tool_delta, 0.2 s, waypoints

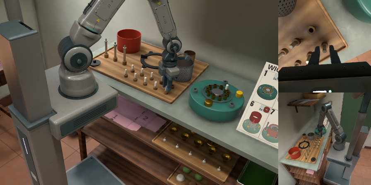R 163 737 1068, 0 100 0, 41 0 -91, 25. Base. Camera 786, 3 59 81, 100 -4 0

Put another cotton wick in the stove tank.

R500500500500501501481 B500500500
